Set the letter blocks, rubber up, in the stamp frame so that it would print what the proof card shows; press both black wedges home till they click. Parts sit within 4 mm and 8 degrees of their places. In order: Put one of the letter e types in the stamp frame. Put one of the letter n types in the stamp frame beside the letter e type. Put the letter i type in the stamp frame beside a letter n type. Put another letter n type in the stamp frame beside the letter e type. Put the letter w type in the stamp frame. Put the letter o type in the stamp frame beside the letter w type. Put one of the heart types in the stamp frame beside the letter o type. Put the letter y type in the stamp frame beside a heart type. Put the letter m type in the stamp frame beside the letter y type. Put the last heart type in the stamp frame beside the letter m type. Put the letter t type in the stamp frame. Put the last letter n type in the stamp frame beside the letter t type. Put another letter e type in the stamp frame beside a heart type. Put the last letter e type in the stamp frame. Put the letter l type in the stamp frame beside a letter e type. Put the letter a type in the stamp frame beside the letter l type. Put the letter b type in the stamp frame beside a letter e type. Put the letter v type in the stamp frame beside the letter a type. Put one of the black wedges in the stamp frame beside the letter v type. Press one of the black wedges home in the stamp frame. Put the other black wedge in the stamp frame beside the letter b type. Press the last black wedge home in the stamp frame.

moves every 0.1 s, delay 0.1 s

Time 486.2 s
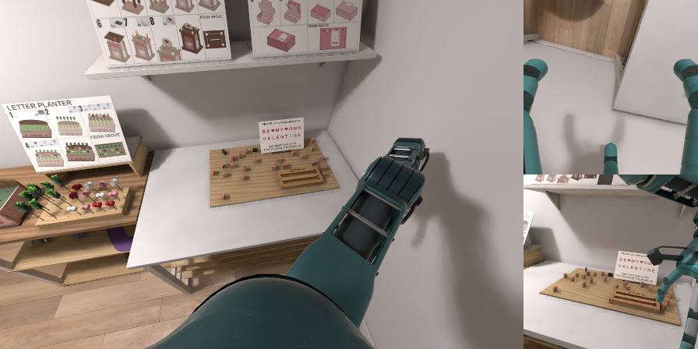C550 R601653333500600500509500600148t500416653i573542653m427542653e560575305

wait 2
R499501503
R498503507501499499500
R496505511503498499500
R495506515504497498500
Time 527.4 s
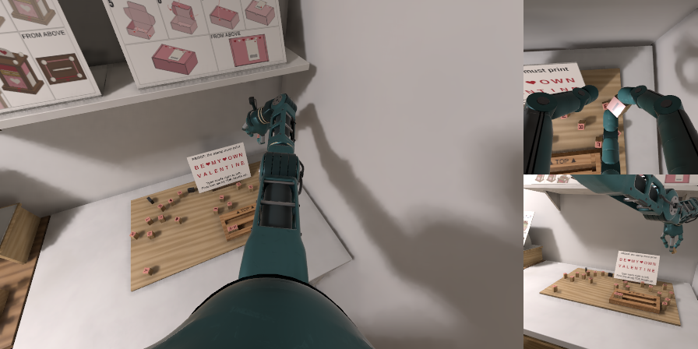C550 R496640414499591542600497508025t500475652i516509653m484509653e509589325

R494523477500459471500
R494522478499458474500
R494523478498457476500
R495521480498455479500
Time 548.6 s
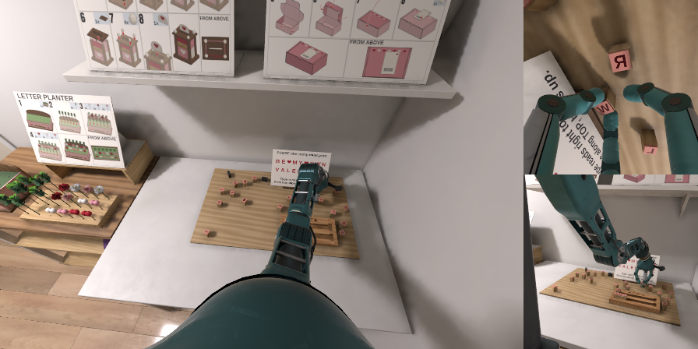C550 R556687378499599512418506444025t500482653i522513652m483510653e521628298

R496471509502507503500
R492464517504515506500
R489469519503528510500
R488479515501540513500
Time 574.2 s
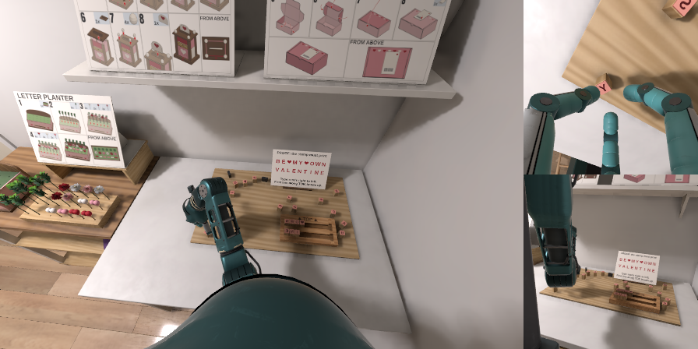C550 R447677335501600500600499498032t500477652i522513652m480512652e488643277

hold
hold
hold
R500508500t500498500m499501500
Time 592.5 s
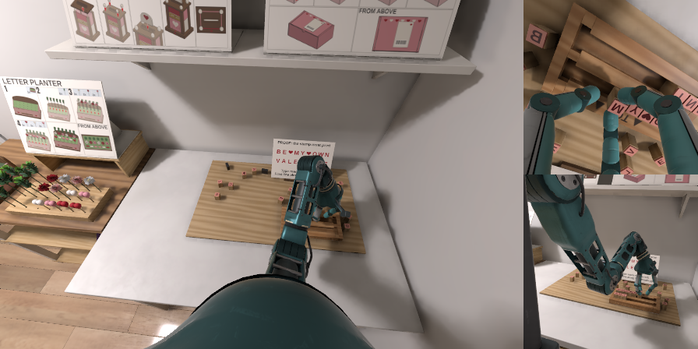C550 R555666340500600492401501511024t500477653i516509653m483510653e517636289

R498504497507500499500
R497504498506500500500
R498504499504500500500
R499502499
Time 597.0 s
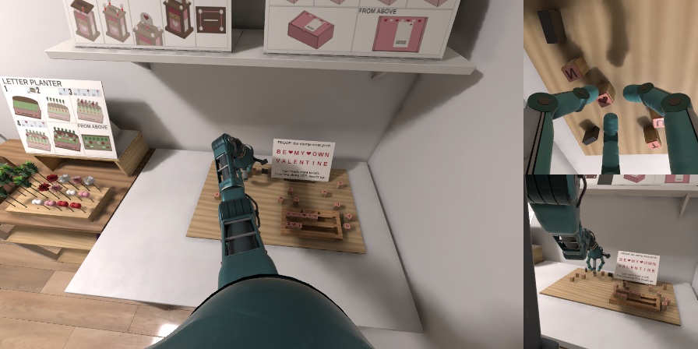C550 R481670393497599512425506434034t500475653i522513653m478513652e485615310

R500507500
R500504500
hold
hold
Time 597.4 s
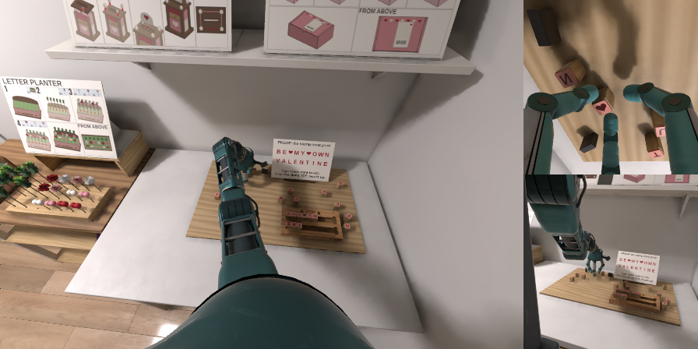C550 R481672393497599512425506434034t500475653i522513653m478513652e485615310

hold
Rt500505500m503498501
hold
Rt500505500
Rt500504500m504498500
Rm504498499
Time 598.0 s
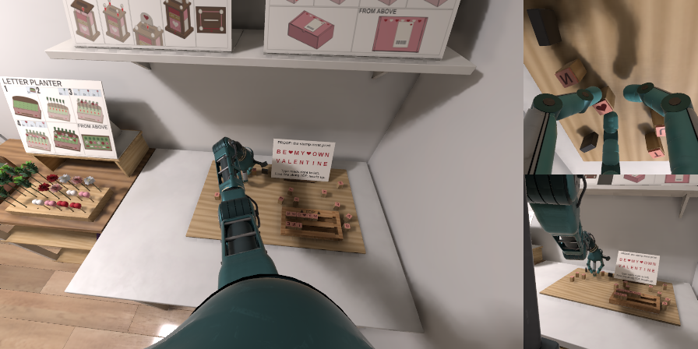C550 R481672393497599512425506434028t500480653i522513653m481511653e485615310

hold
Rt500503499m505497499
Rm506497498
Rt500505498
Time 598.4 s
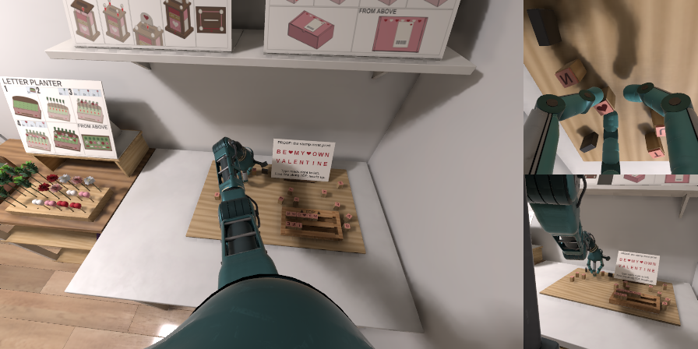C550 R481672393497599512425506434026t500481653i522513653m483510653e485615310

Rm506496497
Rt500506497
Rt500506497
R500498500
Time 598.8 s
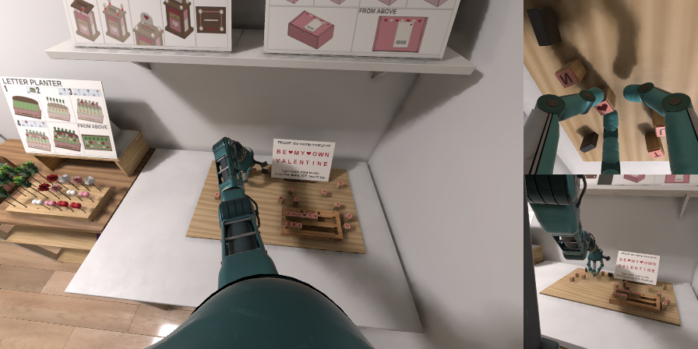C550 R481672393497599512425506434025t500482652i522513653m483510653e485615310

R500491500
R501482500500501500500
R504468502499506501500
R509456505499513503500
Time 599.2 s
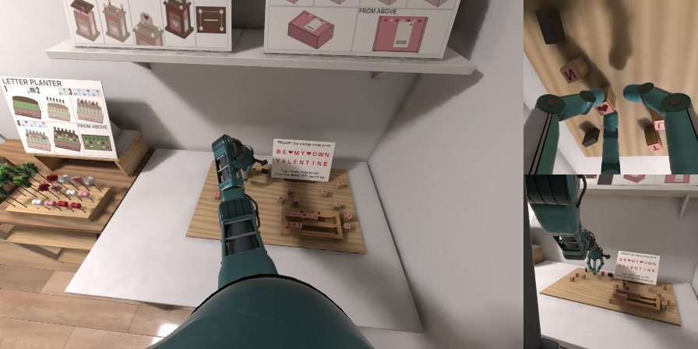C550 R482664393497599512423505436025t500482652i522513653m483510653e485614311

R517451509499526507500
R524453512500538511500
R527459514502544515500
R527467514503545517500
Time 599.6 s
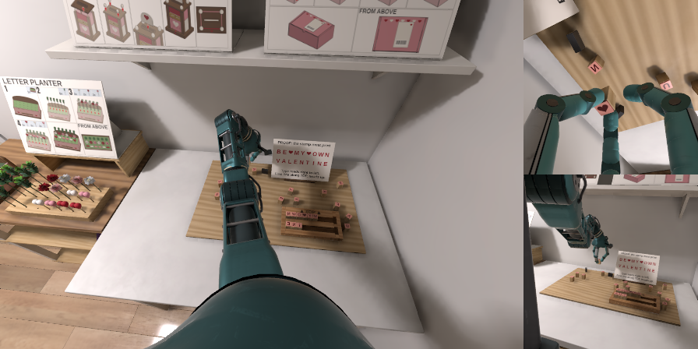C550 R490644398488598517402491482025t500482652i522513653m483510653e490598321

R526473513504545518500
R525476513506545519500
R524481512506544520500
R523483512505544521500
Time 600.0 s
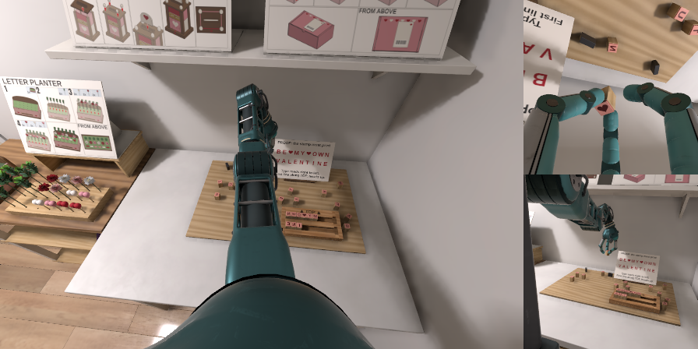C550 R501634404478591536418463543025t500482652i522513653m483510653e500585326

R522485511504544522500
R522487510503544522500
R522489508501543522500
R522491505499543523500
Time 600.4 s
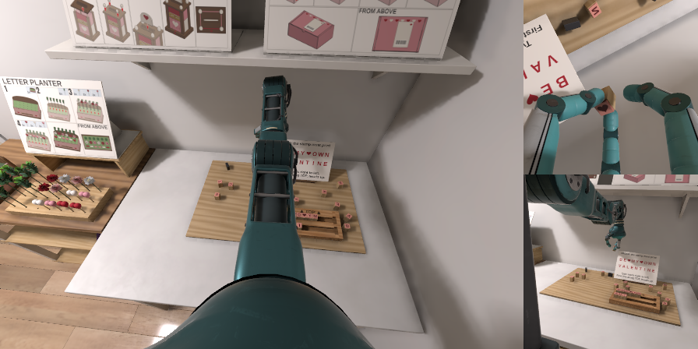C550 R509629409479583552467444576025t500482652i522513653m483510653e510579327

R522493502497543523500
R522496499495544522500
R523498495491544520500
R523500490488544519500
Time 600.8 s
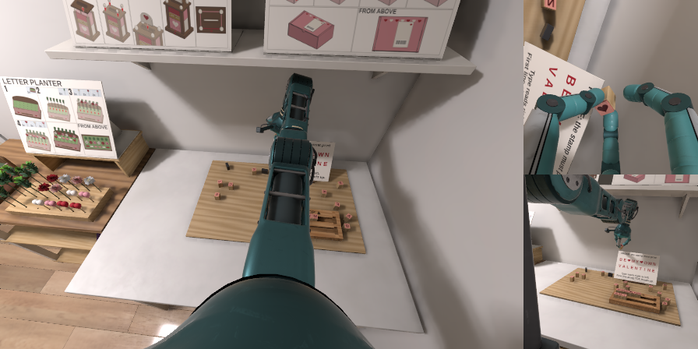C550 R519626409490581558538449577025t500482652i522513653m483510653e519579325

R523501484486544517500
R524505479483543515500
R526509474481543513500
R527511469480543512500
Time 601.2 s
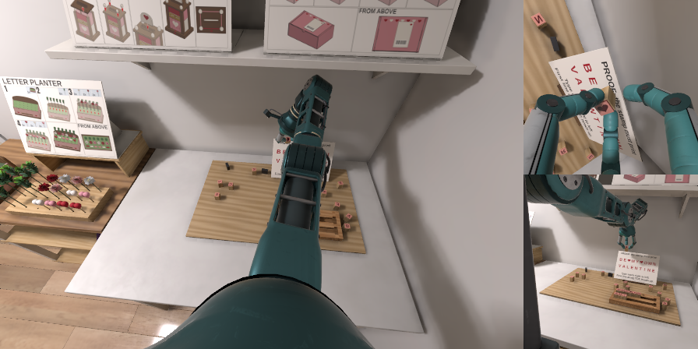C550 R529628402503591541588479543025t500482652i522513653m483510653e526583323

R528514464481543512500
R530516459482544511500
R531520454483543509500
R531521451485541508500
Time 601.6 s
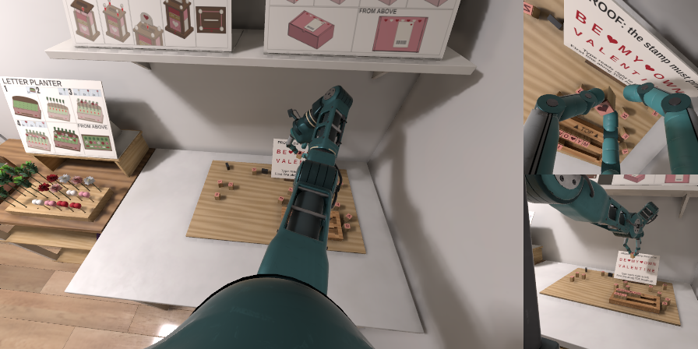C550 R542634385503599511598499482025t500482652i522513653m483510653e534598315

R529522450488538507500
R527522449490536505500
R525523448491533504500
R523524447492531503500
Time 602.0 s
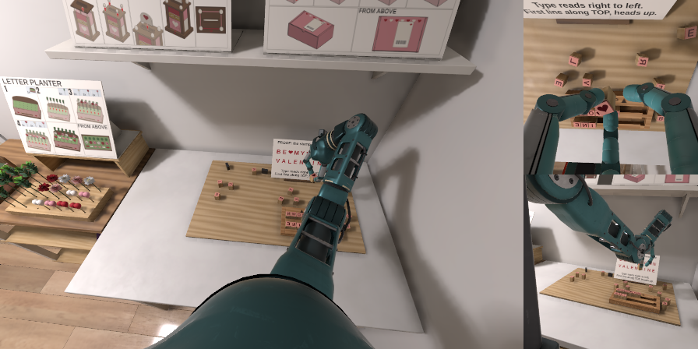C550 R554644362495600495574500433025t500482652i522513653m483510653e539616301

R518528449491528502500
R514531454491524502500
R506532471493515502500
R500531487496507501500
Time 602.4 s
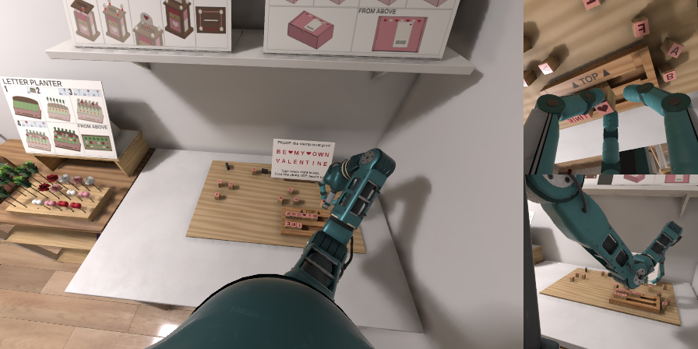C550 R561656342487598487543493410025t500482652i522513653m483510653e538629287

R497523497
R497514500
hold
hold
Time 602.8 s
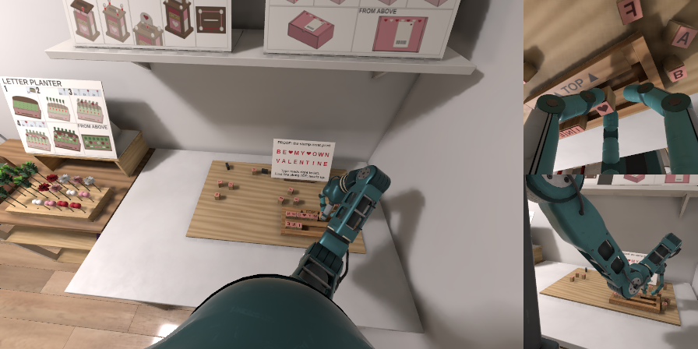C550 R560665340486598485540491409025t500482652i522513653m483510653e536631285

hold
hold
R500501500
R500502501499499500500
R499503501499497501500
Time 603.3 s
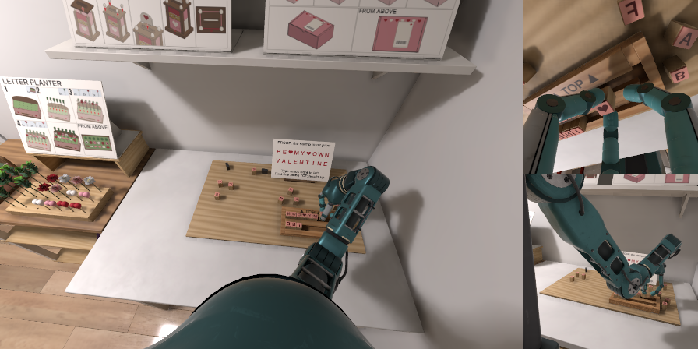C550 R560665340487598485540491409025t500482652i522513653m483510653e536631285

R499503501
R500503500
R500503500
R500502500502500500500
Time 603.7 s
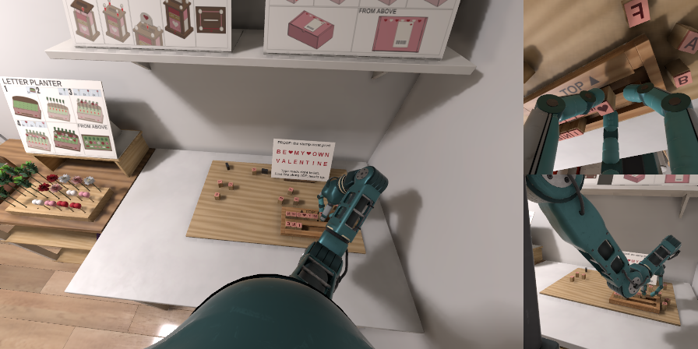C550 R560666340486598484543491410025t500482652i522513653m483510653e536631285

R499503499505500499500
R499504498507500499500
R498504498507500500500
R497504498505500500500
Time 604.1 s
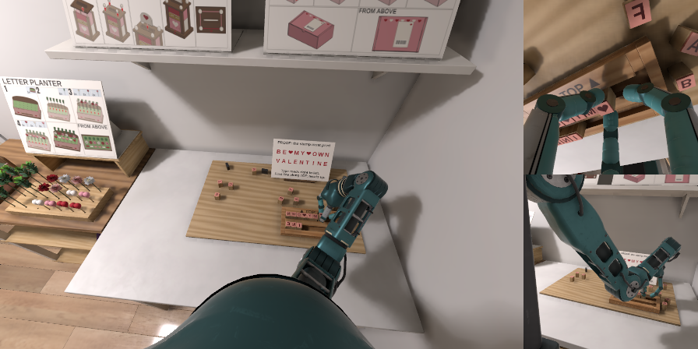C550 R560668340487599492543498410025t500483652i522513653m483510653e535634282

R498503499503500500500
R499502500
hold
hold
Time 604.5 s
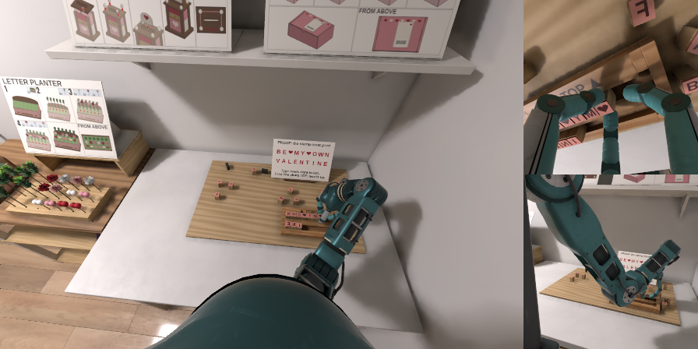C550 R559669340487599495543501410025t500483652i522513653m483510653e534636280

Rt500495500m498501500
Rt500496499m497502500
Rt500496499m496502500
Rt500495500
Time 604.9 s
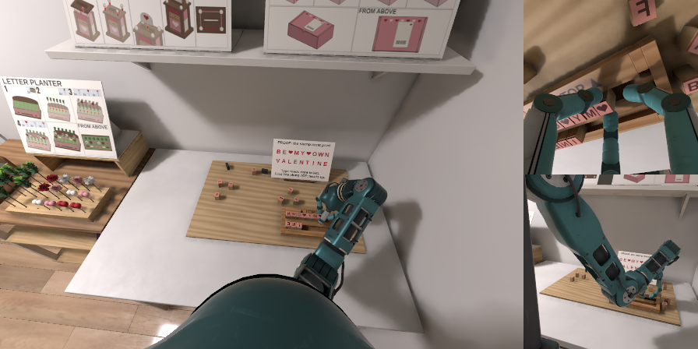C550 R559669340487599495543501410029t500479651i522513653m481511653e534636280

Rt500497501m499500500
Rt500499501
hold
hold
Rm500500499
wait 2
R500491500
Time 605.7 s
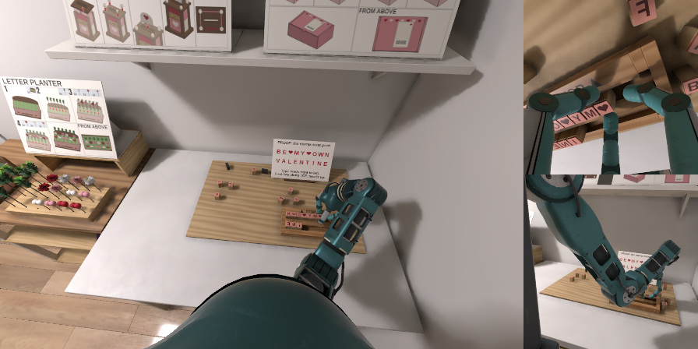C550 R559669340487599495543501410032t500476652i522513653m480512652e534636280

R497482501500499499500
R481478510501495497500
R462480520501491495500
R451486526500489495500
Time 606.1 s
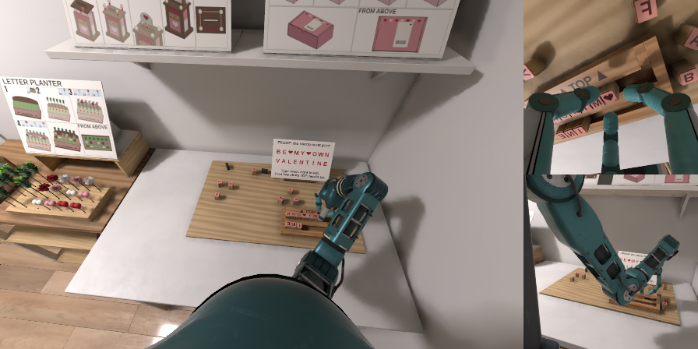C550 R553662343490599495547500412032t500476652i522513653m480512652e530635284

R447491528500490496500
R446494527500491497500
R446495526501492498500
R446496525501493499500
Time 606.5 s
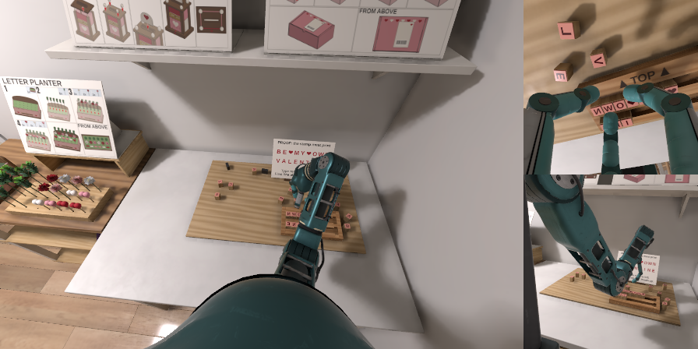C550 R531658354497600494559497420032t500476652i522513653m480512652e520633291

R445498524501494499500
R444499524500495499500
R445499524501496500500
R445498523501497500500
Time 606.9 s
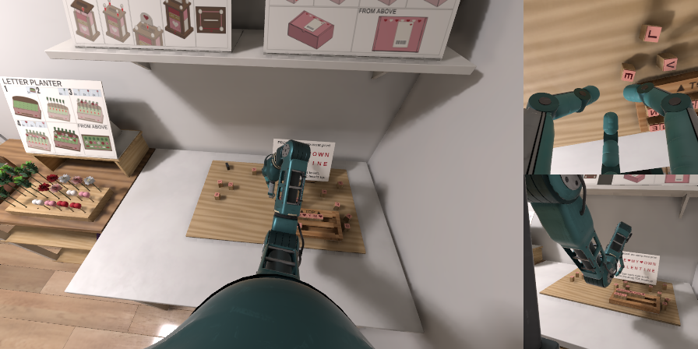C550 R507657365500600494566496425032t500476652i522513653m480512652e509630298

R445499522501497499500
R444500522502497498500
R443501522502498497500
R443502521503498496500
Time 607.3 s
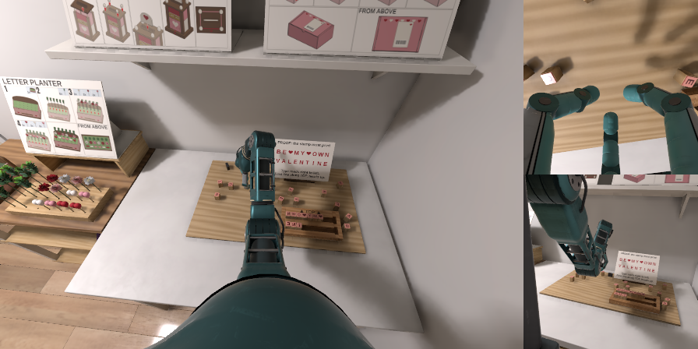C550 R480657376503600495569495428032t500476652i522513653m480512652e496624305

R445503520504498496500
R450506517505498495500
R457509514506498495500
R475511508504498497500
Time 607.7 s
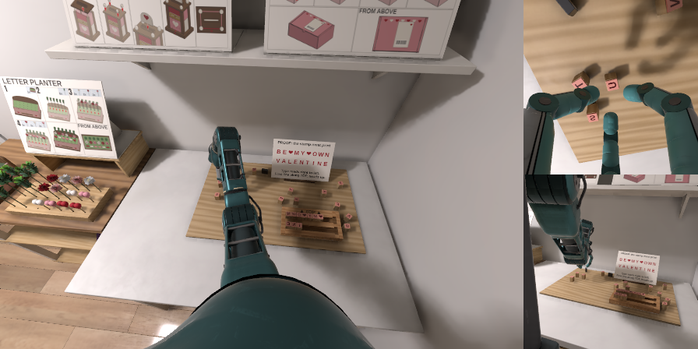C550 R461659383510600500571493430032t500476652i522513653m480512652e483617308

R492510503502499499500
R501506501
hold
hold
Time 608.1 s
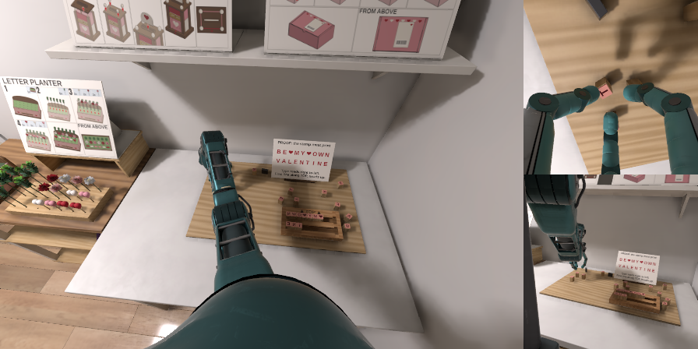C550 R456662384512599503572494430032t500476652i522513653m480512652e481617308

hold
R501508501t500498500m498501500
R502516501
R503519500t500499500
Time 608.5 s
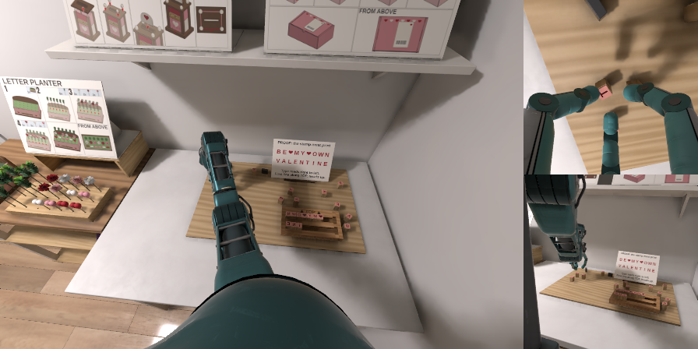C550 R457666384512599503572494430034t500475652i522513653m478512652e482617308

R502516500
R501512500
R500507500
R500503500
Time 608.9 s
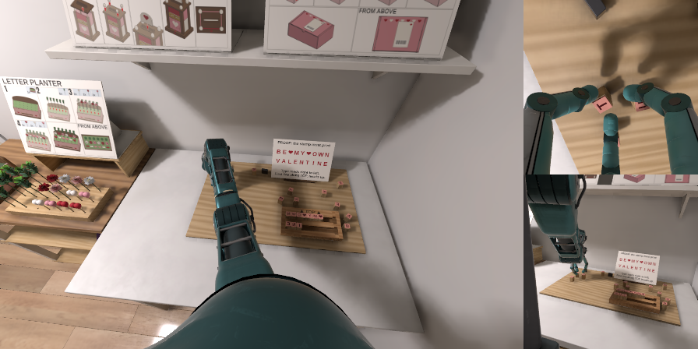C550 R457671384512599503571494430034t500475652i522513653m478513652e482618307

hold
hold
Rt500504501m503498501
R500500500
Rt500505500
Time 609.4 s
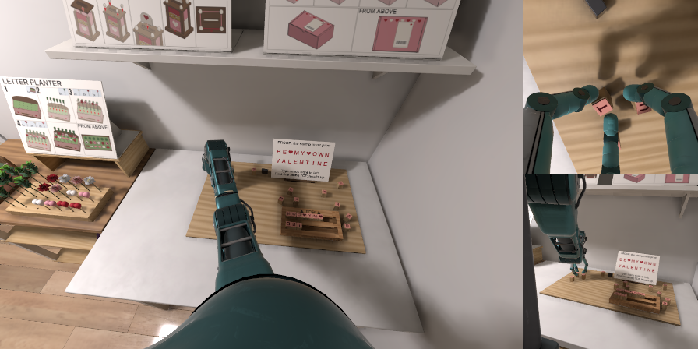C550 R457671384512599503572494430032t500477653i522513653m479512653e482618307

Rt500505500m504498500
Rm504498499
Rt500502500
Rt500502499m505497499
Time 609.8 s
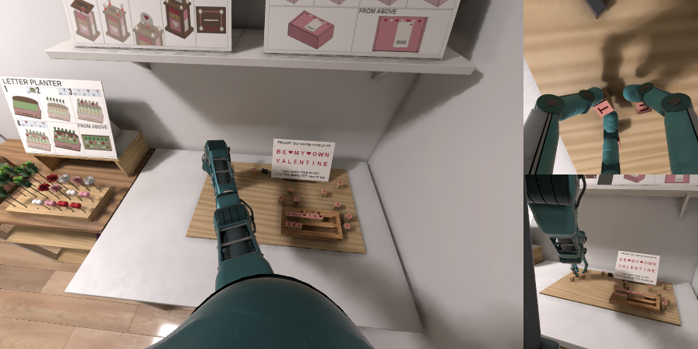C550 R457671384512599503572494430027t500481653i522513653m482510653e482618307

Rt500503498
Rt500504497m505497498
Rt500504497m507496497
Rt500505497
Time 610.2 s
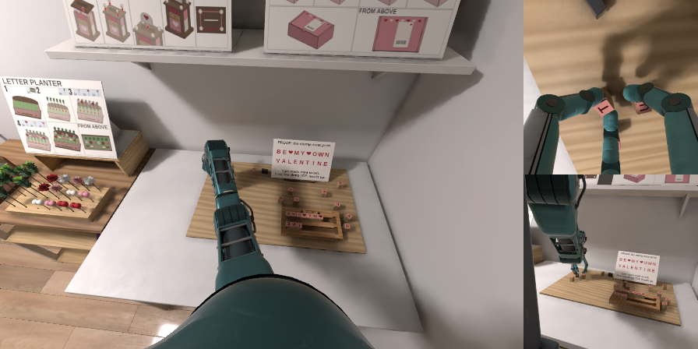C550 R457671384512599503572494430026t500482652i522513653m483510653e482618307

hold
R500498500
R500491500
R501481500500499500500
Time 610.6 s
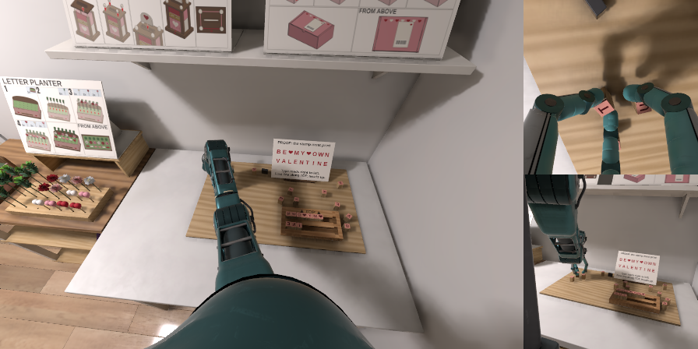C550 R457671384512599503572494430025t500482652i522513653m483510653e482618307

R505467502498493501500
R511458505496484502500
R519465508495469501500
R526480509497456498500
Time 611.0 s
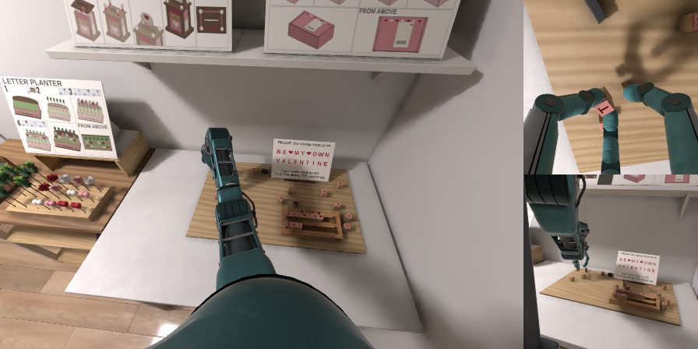C550 R460656386510599502583493444025t500482652i522513653m483510653e486611314

R527491509500451496500
R526497509503451495500
R524501509506451494500
R523504508507452493500
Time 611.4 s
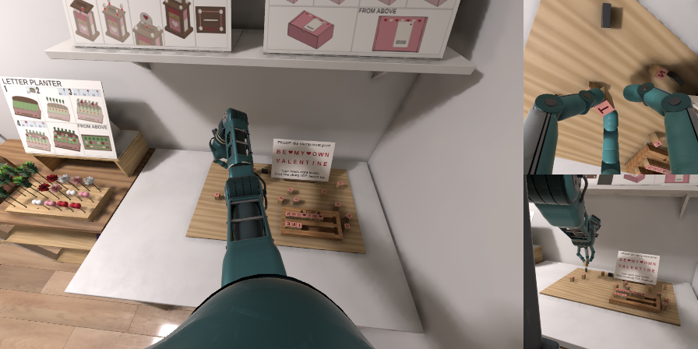C550 R472653390512599512598486512025t500482652i522513653m483510653e491600320

R524505508508452492500
R524505508508452491500
R523505508507453490500
R522505507506454490500
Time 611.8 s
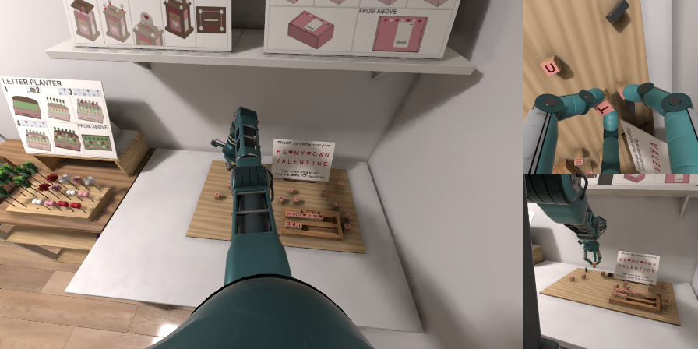C550 R482655394509595531565471571025t500482652i522513653m483510653e495595323

R522505506505453489500
R523505504504453488500
R523503500502453488500
R523502497499453487500
